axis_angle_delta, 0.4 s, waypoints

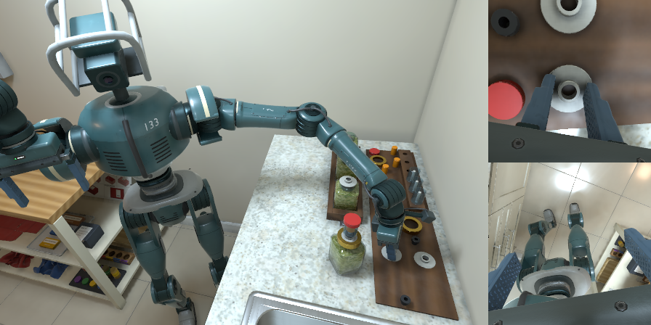R 321 -147 396, 0 0 -100, 0 -100 0, 110. L 492 616 25, 18 16 -97, 66 -75 0, 31. Base. Camera 855 146 761, -77 16 -61, 29 95 -11

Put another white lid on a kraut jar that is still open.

left rotation: 0.74 -0.41 0.53 0.1; gripper: 1.1
base: 0.0 0.0 0.0
